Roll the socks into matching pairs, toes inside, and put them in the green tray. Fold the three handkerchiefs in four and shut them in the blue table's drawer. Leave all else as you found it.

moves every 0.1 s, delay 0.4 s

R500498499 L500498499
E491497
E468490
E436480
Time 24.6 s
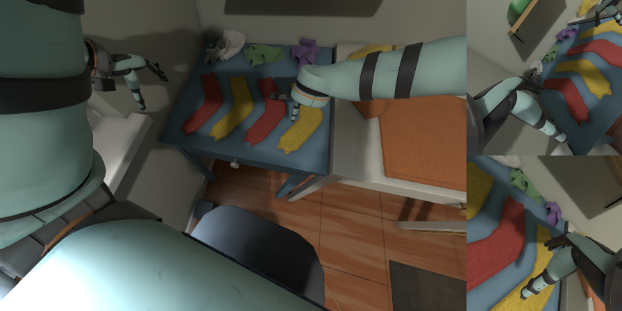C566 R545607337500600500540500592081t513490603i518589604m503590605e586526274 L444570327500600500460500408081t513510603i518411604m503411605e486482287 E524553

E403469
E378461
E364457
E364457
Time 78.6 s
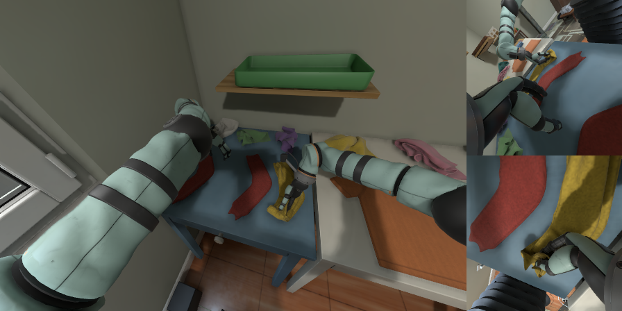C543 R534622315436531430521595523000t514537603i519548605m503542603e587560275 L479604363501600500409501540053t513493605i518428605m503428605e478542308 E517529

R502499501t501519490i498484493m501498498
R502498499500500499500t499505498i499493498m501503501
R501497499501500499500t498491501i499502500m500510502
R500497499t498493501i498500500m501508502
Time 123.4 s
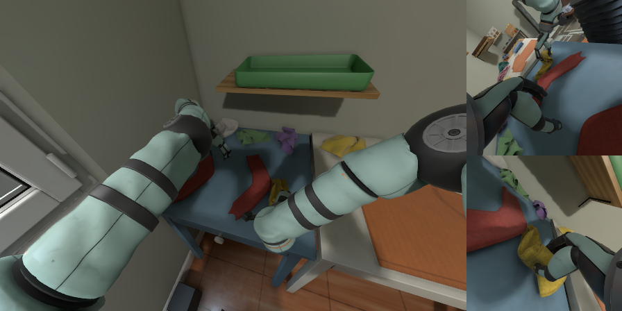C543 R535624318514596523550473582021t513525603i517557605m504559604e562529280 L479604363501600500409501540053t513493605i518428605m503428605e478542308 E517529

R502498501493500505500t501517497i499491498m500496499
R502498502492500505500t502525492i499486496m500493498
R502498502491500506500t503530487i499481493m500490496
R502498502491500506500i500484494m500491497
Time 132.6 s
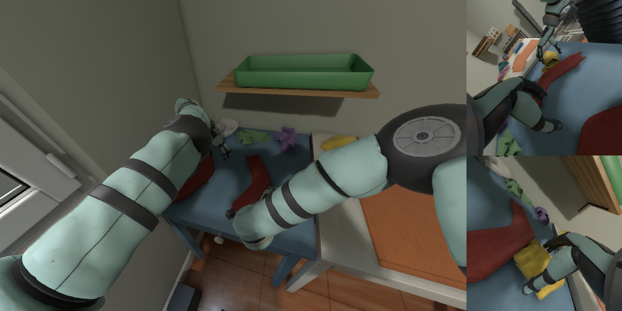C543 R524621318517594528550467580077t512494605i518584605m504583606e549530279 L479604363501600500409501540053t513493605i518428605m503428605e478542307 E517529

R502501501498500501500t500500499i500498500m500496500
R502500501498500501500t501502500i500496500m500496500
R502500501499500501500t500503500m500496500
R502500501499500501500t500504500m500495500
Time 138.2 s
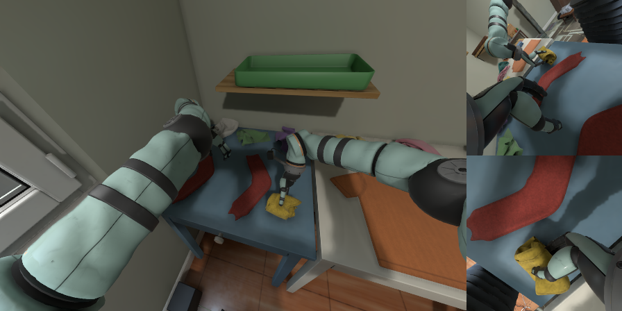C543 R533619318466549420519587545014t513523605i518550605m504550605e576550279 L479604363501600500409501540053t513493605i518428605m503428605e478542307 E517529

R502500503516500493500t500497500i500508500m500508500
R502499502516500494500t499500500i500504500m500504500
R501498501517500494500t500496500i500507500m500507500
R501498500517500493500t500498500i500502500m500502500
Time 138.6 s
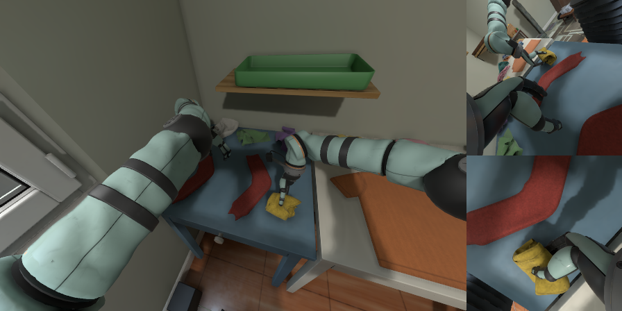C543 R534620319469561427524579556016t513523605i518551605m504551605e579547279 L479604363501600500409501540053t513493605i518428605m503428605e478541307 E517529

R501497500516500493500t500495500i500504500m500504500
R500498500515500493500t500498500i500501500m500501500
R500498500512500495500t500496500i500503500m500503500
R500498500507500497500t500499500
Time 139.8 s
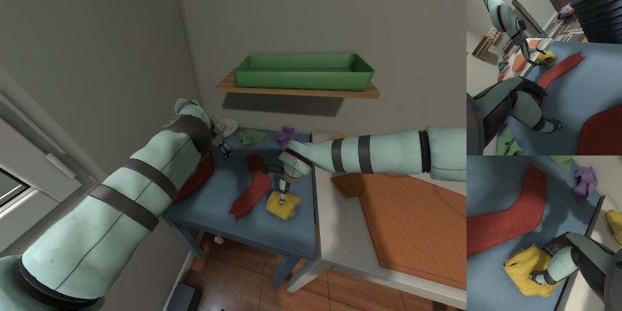C543 R535617322483590459535544583039t512514605i518565605m503565606e584534275 L479604363501600500409501540053t513493605i518428605m503428605e478542307 E517529

R490480493511500495500t500495500i500504500m500504500
R492486495508500497500i500503500
R496492497
R499497498501500499500
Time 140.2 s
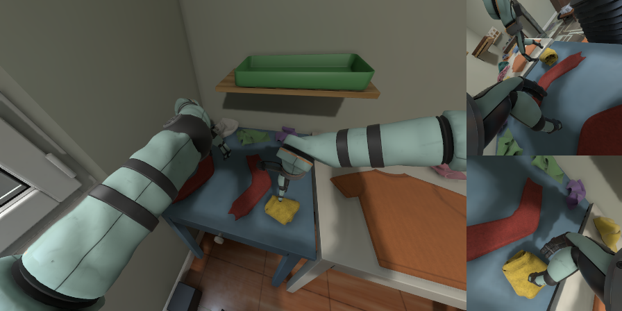C543 R532608321487595471537532587047t512509605i518569605m503569606e584524273 L479604363501600500409501540053t513493605i518428605m503428605e478542307 E517529

hold
R500498499500500500500
hold
hold
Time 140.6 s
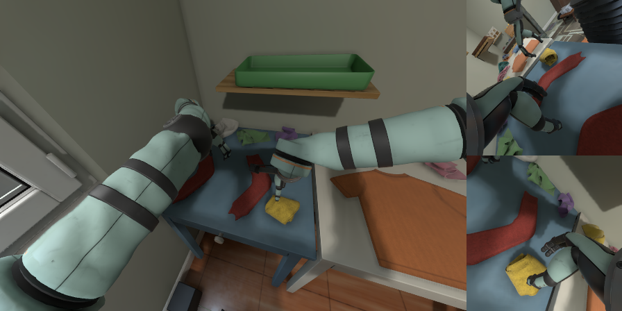C543 R530604320490597478538524589053t512507605i518572605m503572606e582520273 L479604363501600500409501540053t513493605i518428605m503428605e478542308 E517529

hold
Le492494503
Le488487504
R500499498 Le487487504
Le489492503
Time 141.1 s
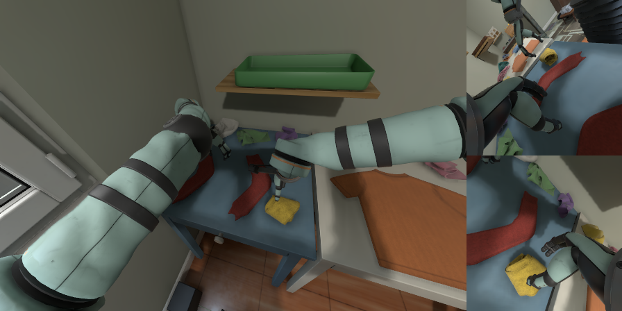C543 R530604320490597478538524589053t512506605i518572605m503572606e582520273 L479604363501600500409501540053t513493605i518428605m503428605e478542308 E517529

hold
hold
hold
R498498499500499500500 L500498499500499501500
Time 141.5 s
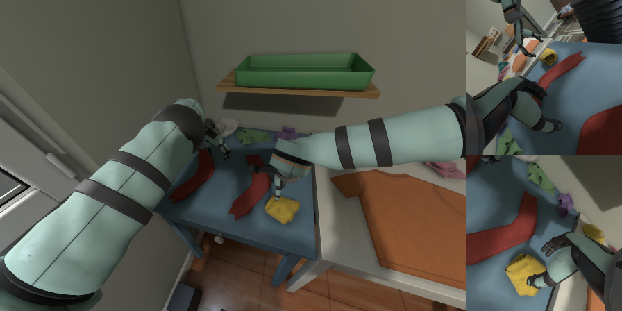C543 R530604320490597478538524589053t512506605i518572605m503572606e582520272 L479604363501600500409501540053t513493605i518428605m503428605e475536308 E517529

R495498498501497499500 L499498501500496501500t500499500i500501500
R490499497502494499500 L497497502500493500500m500501500e501510502
R486499497502491499500t501500500 L496497504500491500500
R482498497503488499500 L495496506501489500500e503512500
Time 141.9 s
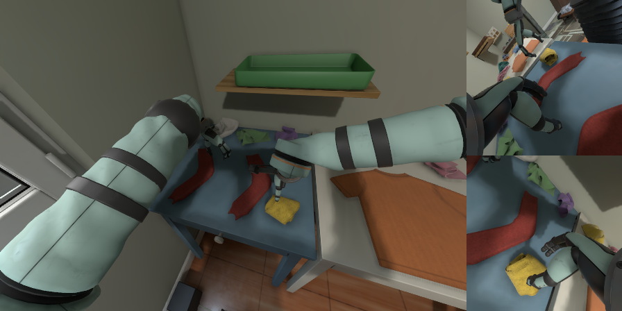C543 R530604320491597478537524590053t512506605i518572605m503572606e581520273 L479604363500600500408500540053t513493605i518428605m503428605e474535308 E517529

R478498496504487499500 L494496507501486500500e504513500
R476499495504486499500 L495496507500484500500t500495500i500503500m500502500
R474499495504484500500 L495496508500483500500t500498500i500502500
R473499495505483500500t500501500i500499500 L494496508501483500500t500493500i500505500m500503500
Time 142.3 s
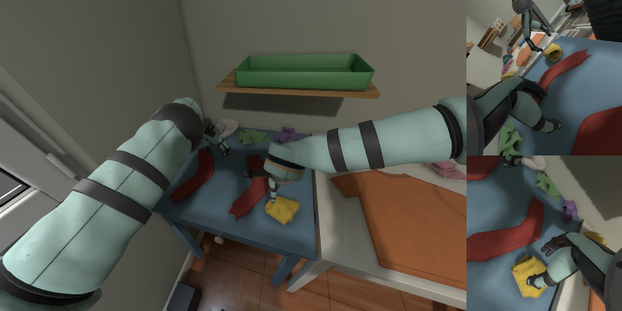C543 R524604319495598480526521594053t513507605i518572605m503572606e578520274 L478603365500600500404500527052t513493605i518429605m503429605e475537308 E517529

R473499496505484500500 L494496508501482500500t500499500i500501500
R473499497504484500500 L495496508500482500500
R474498497503485501500t500499500m500499500 L496497508500483500500t500501500i499500500
R476498498503486501500t500501500 L497498508501483500500i500501500
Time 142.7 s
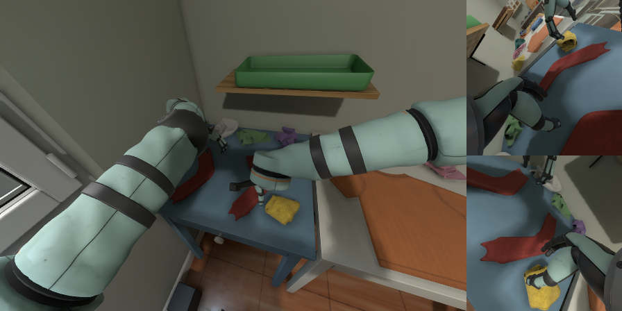C543 R513604318501599486503514599053t513507605i518572605m503572606e572520275 L475602370500600500400500502046t513490605i518431605m503430605e477539308 E517529

R478499499503487501500 L498497507501484501500i500501500
R479500500503488501500t500501500 L499498506500485500500t500496500i500503500m500502500
R479501500502489501500t500499500 L500499505500485500500t500499500i500501500
R477502502502489501500t499500500 L500501505500484500500t500494500i500504500m500502500
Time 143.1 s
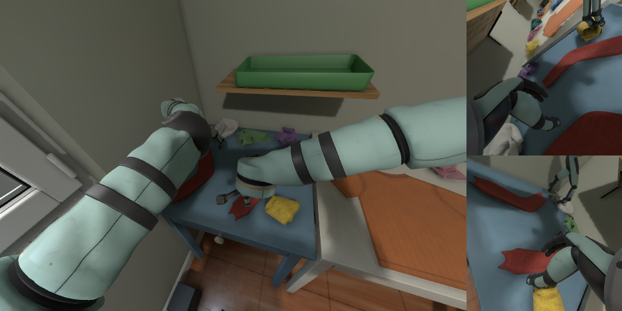C543 R503604317503600491482510598052t513507605i518571605m503571606e568521277 L473602373500600500402500478044t513489605i517432605m503432605e478540307 E517529

R476503502502488501500 L500502506501483500500t500499500i500501500m500502500
R476505502502488501500 L501503507501482501500t500496500i500503500e506502498
R475507503502488502500 L501503507500482501500t500501500i500501500m500502500e504498498
R475507503502488502500t501504500i500497500m500498500 L501503507500482500500e504501498
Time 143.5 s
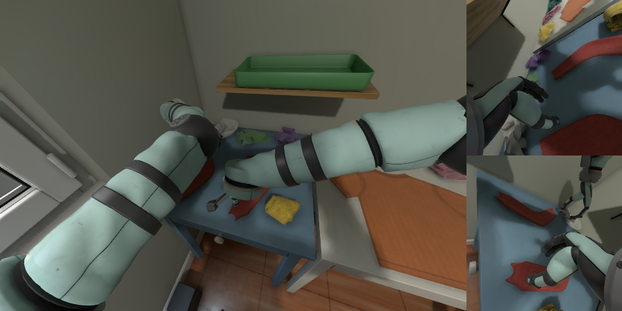C543 R491606318504600495463506593051t513507605i518571605m503571606e561525278 L473602377500600499412500453040t513487605i518434605m503433605e482541305 E517529

R476507504502489501500t500501500i500499500m500500499 L501503507501483500500t500500499m500502500e505503497
R477508504502489501500 L501504506501483500500t500499500e505504497
R479508503502490501500m500501500 L502504506501484500500i500501500m500502500e504503497
R481507503502491502500t500499500 L502504505500486501500t500496500i500503500e503504498
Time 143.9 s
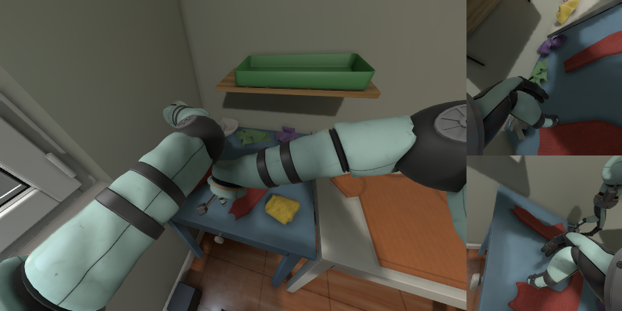C543 R480609320503600498446503584050t512508605i518571605m503571606e555530280 L473604381500600499428499430037t513485605i518437605m503436605e485541304 E517529

R482506502501492502500 L502503504500487501500t500499500i500502500e502503499
R485505502501493501500 L501503504501488500500t500495500i500503500m500502500
R488504502501494501500 L501501503501491500500t500501500i500499500m500501500
R492503501501496501500 L501501501500494500500t500501500i500499500
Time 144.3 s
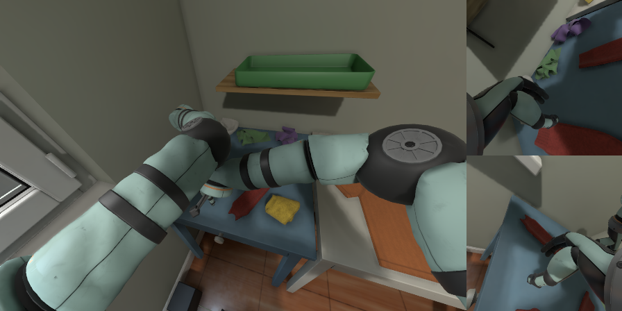C543 R470613322502600500434501575049t513509605i518570605m503571605e548537280 L473607384500600500447499415034t513484605i518438605m503437605e488541302 E517529

R496501500 L501500500500496500500i500499500
R498499499500499500500
hold
hold
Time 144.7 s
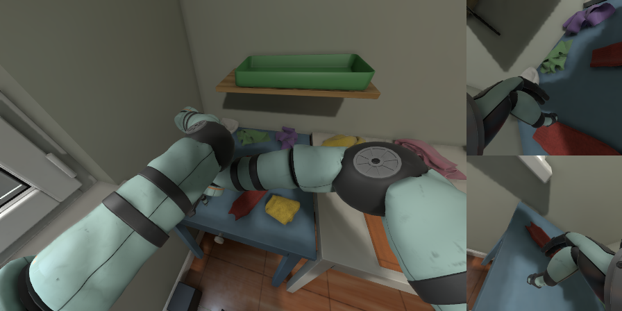C543 R464616323501600501427500568050t512508605i518570605m503571605e544542280 L474609386500600500460500408031t513482604i518439605m503439605e489543301 E517529

R501499498
hold
Re505510501
Re508516502
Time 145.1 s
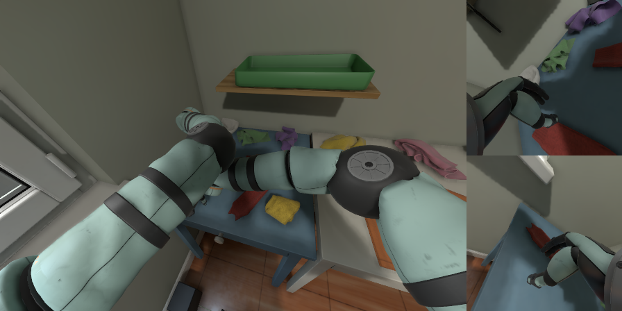C543 R464616324501600501426500568050t512508605i518570605m503571605e543542280 L474609386500600500461500408032t513483604i518438605m503439605e489543301 E517529

hold
hold
Re502505500
hold
hold
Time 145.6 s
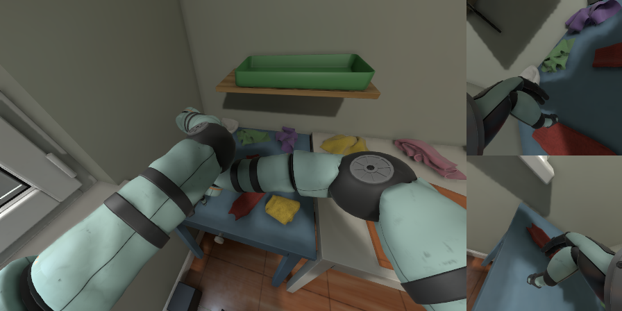C543 R464616323501600501426500568050t512508605i518570605m503571605e545546281 L473609386500600500461500408032t513483604i518438605m503439605e489543301 E517529

hold
B501508499
B503522497
L497500500 B505534495
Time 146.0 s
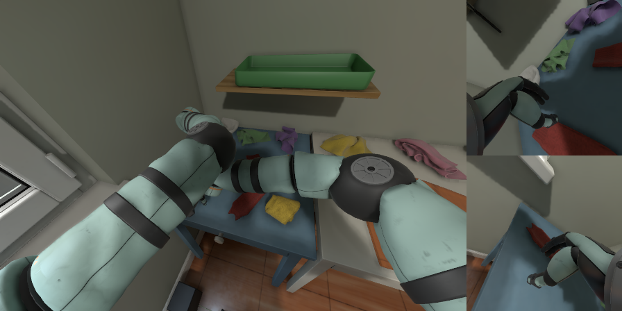C543 R464616323501600501426500568050t512508605i518570605m503571605e545546281 L474609386500600500461500408032t513483604i518438605m503439605e489543301 E517529

B505540494
B505538494
B504526496
hold
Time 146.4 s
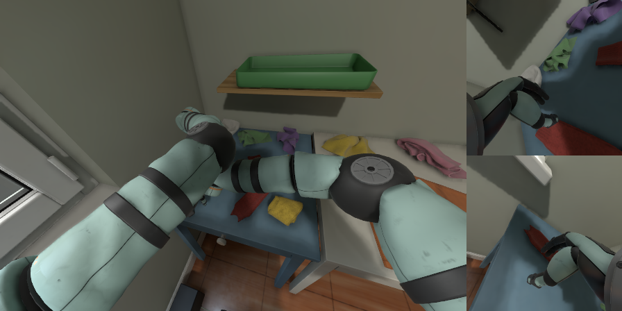C543 R463615324500600501426499568050t512508605i518570605m503571605e543547282 L473608387499600500461500408032t513483604i518438605m503439605e487543302 E517529

hold
hold
hold
hold
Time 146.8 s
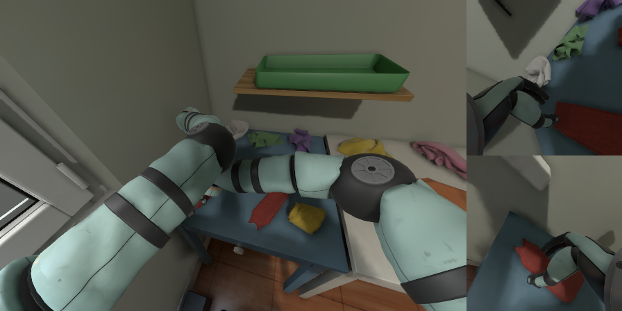C543 R465616323502600501426501568050t512508605i518570605m503571605e548546279 L475609386501600500461500408032t513483604i518438605m503439605e492543300 E517529

hold
hold
hold
hold
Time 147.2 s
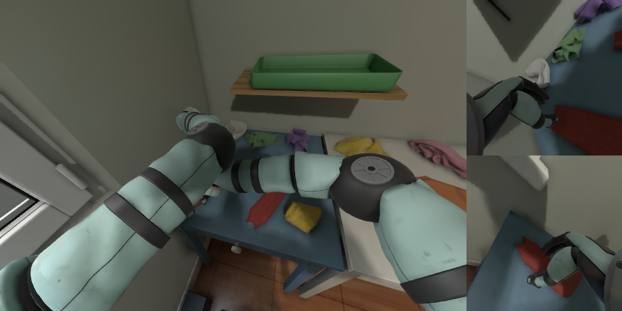C543 R463616324501600501426500568050t512508605i518570605m503571605e544546281 L473609386500600500461500408032t513483604i518438605m503439605e489543302 E517529

hold
R496501500 L498504500500499500500
R492503501t500506500i500496500m500498500 L498508500
R494501501500499500500t500502500i500499500e496513499 L499505499
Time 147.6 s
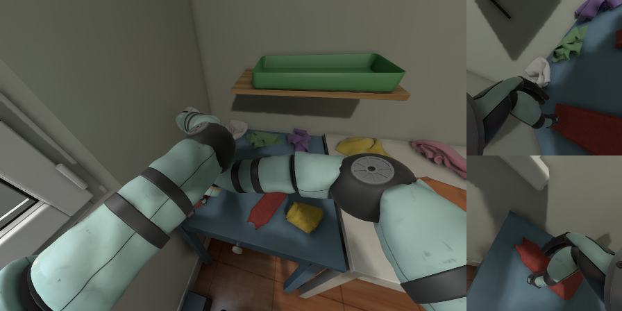C543 R464616323501600501426500568050t512508605i518570605m503571605e545546281 L474609386500600500461500408032t513483604i518438605m503439605e489543301 E517529

R499499499t500507499i500495499m500497499e503516500
R498500499t500501500i500498500m500496500e501517499 L501501499500499500500
R492504502500500501500t500507499i500495499 L499510500500498500500
R487508503t500500501i500499500m500499500 L496517501e491510506
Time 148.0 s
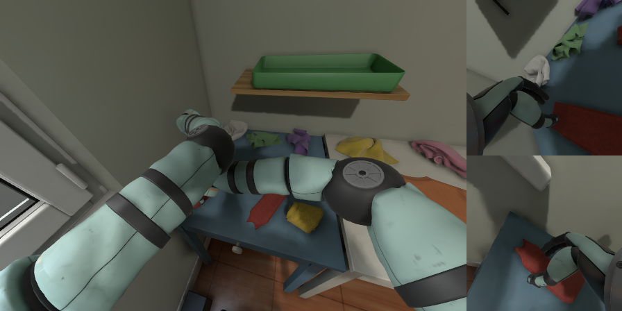C543 R461617324501600501426500567045t513511605i518568605m503570605e543549280 L473612386500600500462500407032t513483604i518438605m503439605e489545302 E517529

R489509502500499500500t500503500i500498500m500499500 L496517501501499500500e491509506
R493508501t500499500i500500501m500498500 L499514500501499500500
R497506500 L500511498
R499506499e497513497 L500510498
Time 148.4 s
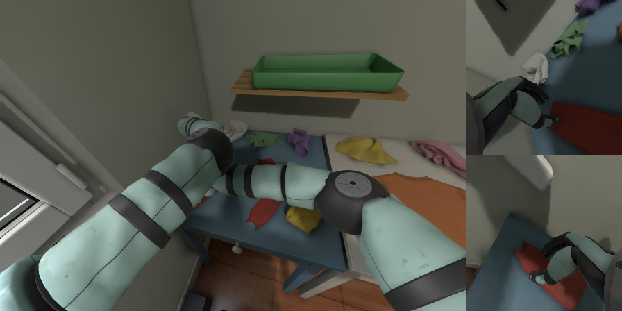C543 R458619325500600500426500567037t513516604i518564605m503566605e539555279 L472616387500600499464499407032t513483604i518438605m503439605e487547303 E517529

R500506499t500499500e498515497 L501508499
R500506500 L500507498
R500505499 L499506498
R501504498 L500505498
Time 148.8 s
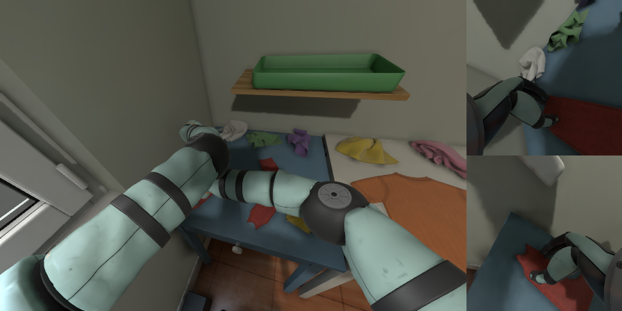C543 R456623326501600500425500566037t513515604i518564606m504565605e537558278 L472622388500600500465500406032t513483604i518438605m503439605e486550303 E517529

R501503498 L501503499
L501503499m500499500
R501503499
R501503499499500500500
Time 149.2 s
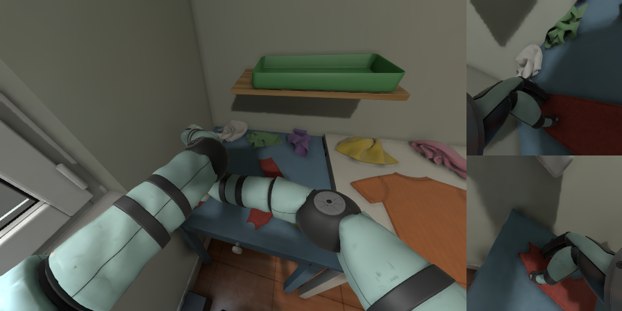C543 R456626326500600501425500566037t513515604i518564606m503564605e536562277 L472626388500600500465500406032t513483604i518438605m503439605e485553304 E517529

hold
Ri500500499
Rt500501500i500498499m500499500 Lt501498500i500501500m500500501
Rt501507499i500495499m500498499 Lt501493499i500504499m500501500
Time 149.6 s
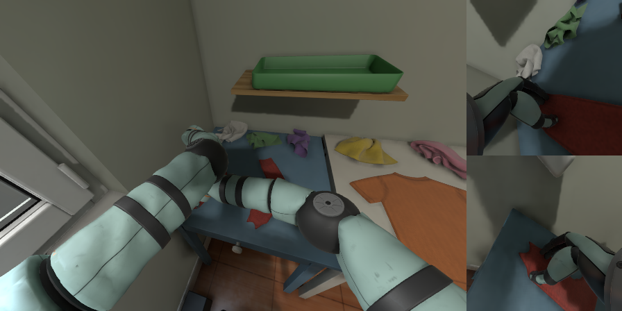C543 R455626327500600501425499566037t513515604i517564606m503564605e535563278 L472626389500600501465500406032t512483604i517439605m503439605e485553305 E517529

Rt501516497i500489499m500495499 Lt502483496i500511498m500505499
R501502499t502526493i500484497m500492498 Lt503475493i500516496m500508498
Rt502526492i500484496m500491498 Lt502477492i500514496m500508498
Ri500487497m500492499 L499501498i500511497m500507499
Rt500503500i500496500 Lt500496500i500504500m500503501
Rt500497502i500498501m500499502 Lt499501502i500501501m500500502
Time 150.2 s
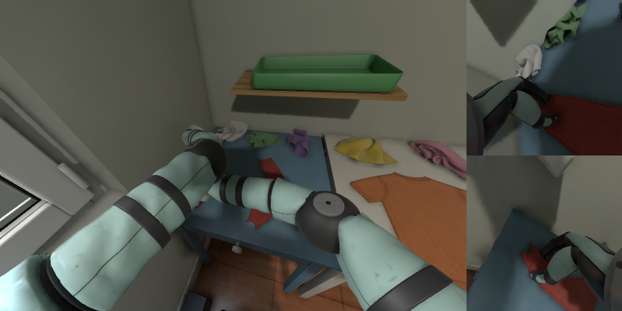C543 R456626327500600500425500566025t513523603i517558604m503561604e535563278 L472626388500600500465500406019t513475603i517445604m503441604e485554305 E517529

Rt500496502i500499500 L500500498t499503502
Rt500495502i500501500m500501501 Lt499504502i500499501m500498501
Rt499491503i500505501m500503501 Lt499508502i500496501m500497501
Rt499488503i500508502m500505502 Lt499511503i500493502m500495502
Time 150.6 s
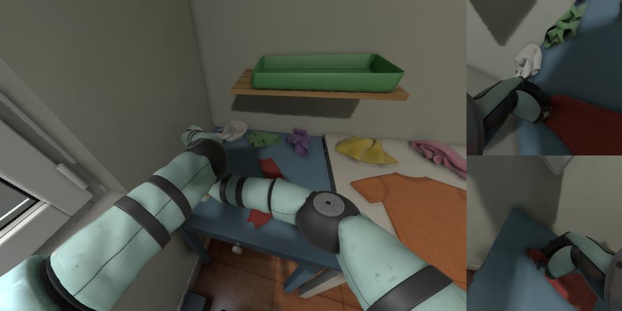C543 R456627327500600500425500566002t514537600i518550603m503553603e535563277 L472627388500600501465501406001t514464600i518451603m503449603e485553304 E517529

Rt499488502i500509502m500505502 Lt499511503i500492502
Rt500489502i500508502m500505502 Lt499510502i500492502m500495502
Rt500491501i500507501m500505501 Lt500509501i500493501
Rt500493501i500506501m500505501 Lt500508501m500496501
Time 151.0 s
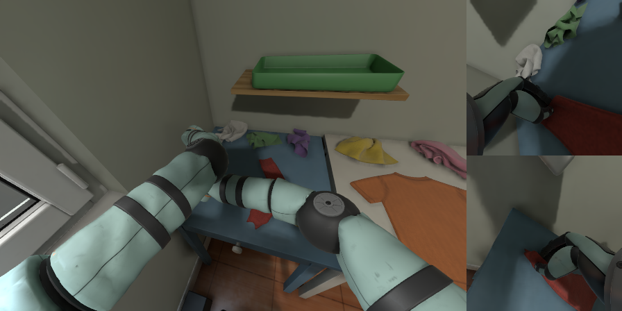C543 R456626327500600500425500566011t513529603i518551604m503554604e535563277 L472626388500600501465501406008t513470603i518450604m503448604e485553305 E517529

Rt500498501i500503501m500501501 Lt500505501i500498501m500499501
Rt500506499i500498500m500499500 Lt500498500i500501500
Rt501517496i500491498m500495499 Lt501490498i500506498m500503499
Rt503527490i500484495m500492497 Lt502483495i500511497m500505498
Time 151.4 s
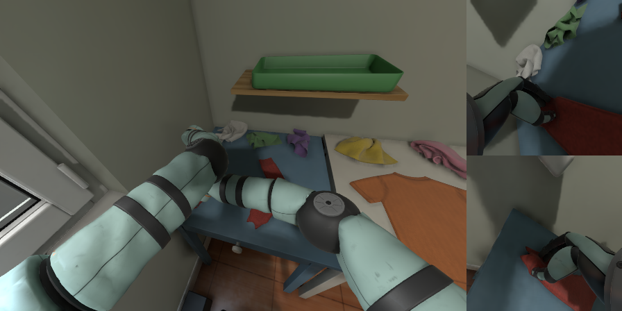C543 R456626327500600500425500566025t513520604i518558605m503558605e535563278 L472626388500600501465501406021t512477604i518444605m503444605e485553305 E517529

Rt503524491 Lt502484495
Rt501512496i500492498 Lt501490497
Rt500503500i499497500m500499501 Lt500499500i500501500
Rt500500501i499499501m500501502 Lt500502501i500499501m500499501
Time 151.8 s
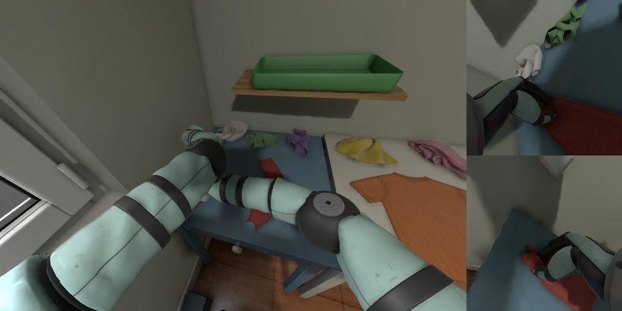C543 R456627327500600500425500566006t513533601i518550603m503554603e536563277 L472626388500600500465500406011t513471603i518448604m503447604e485553305 E517529

Rt500499501i499500500 Lm500500501
Rt500497501i500501500 Lt500501501
Rt500491503i500503502m500501502 Lt500499500i500501500
Rt499491503i501503502 Lt500493498i500504499m500503500
Rt500496501i500504501m500502501 Lt501490497i500506498m500504500
Rt500505499i500500499m500499500 Lt500492497
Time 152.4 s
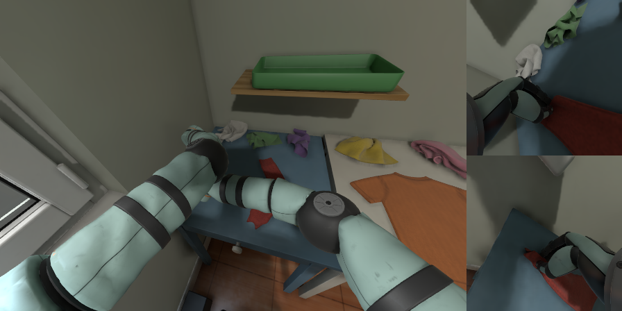C543 R456627327500600500425500566003t513535602i517549603m503551604e536563277 L472626388500600501465501406003t514466602i518452604m503449604e485553305 E517529

Rt501509498i500497499 Lt500491497i499506498
Rt502516495i500492498m500496499 Lt501489495i499509497m500503499
Rt503521490i499487495m500493497 Lt501488495
Rt503523487i499485493m500492497 Lt503479489i499516493m500506497
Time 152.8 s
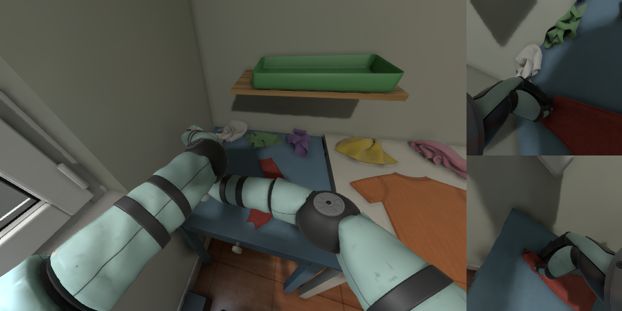C543 R456626327500600500425500566008t513530603i517550604m503551604e536563277 L472626388500600501465501406000t514464602i518452604m503453604e485553305 E517529

Rt503523487i499484493 Lt503477488i499517493
R501500499m501493497 Lt503477487i500518492m501505498
Rt504523487 Lt504476487
Rt505524487m501493497 Li497518491m501504499
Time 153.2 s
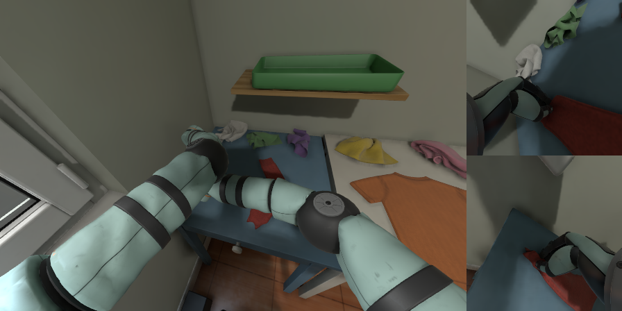C543 R455627327500600500425500566000t513537602i517548604m503548603e535563277 L472626388500600501465501406000t513464602i516452604m503455603e485553305 E517529

hold
Ri502483493 Lm500505498
hold
hold
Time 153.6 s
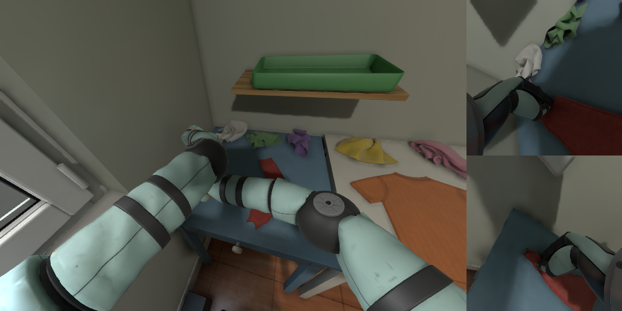C543 R455626327500600500425500566000t512537602i514548604m503547603e535563277 L472626388500600501465501406000t511459601i519454604m504457602e485553305 E517529

Rt503524486m500492496 Lt505480489
Rm500492497
hold
Rt503525486 Lt505480488i497518491
R501499498 L500499498m500505498
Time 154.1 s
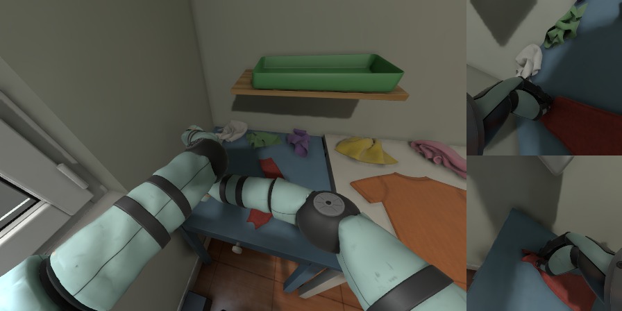C543 R456626327500600500425500566000t514537602i521546604m503546603e536563277 L472626388500600501465501406000t512459601i519454604m504458602e485553304 E517529

R501496498 L500495498
R502491498e502490502 L501489499t505479488
R503485497i495484492m501493497e504485504 L501483498m500505497
R504481496 L501479497t504483490i498513493
R504480496t503525486i496483492 L501478498m501506497
R505479496500500501500i499481491 L501476499e498485501
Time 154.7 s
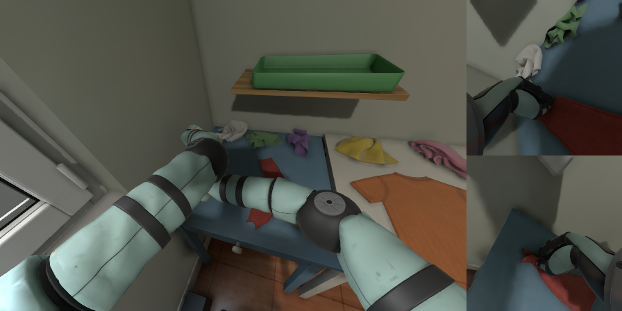C543 R456625326500600500425500566000t514538602i522547604m503545603e536560277 L472625388500600500465500406000t512457600i519457603m504458603e486552304 E517529

R507477496501500502500 L501475498e496479501
R509473495503500503500 L502472497e495475502
R511470494504500504500m501492496 L502470497e495474500
R511474494503500504500 L503473497t504490494i499508496m500504498
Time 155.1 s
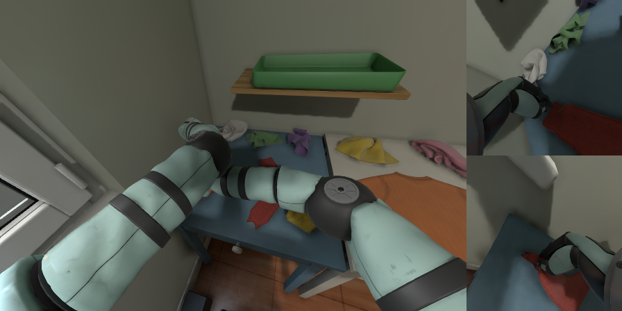C543 R457619325500600500425500566000t513538602i516548605m503545604e538555279 L472618387500600500465500406000t511455600i518460602m503457603e487548303 E517529

R509479496503500503500 L502479498t502498498i500503500m500501500
R505488497502500502500 L501488499t500505501i501498502m500499501
R502494498 L500494499t500509502i502495503m500497502
Li502495503
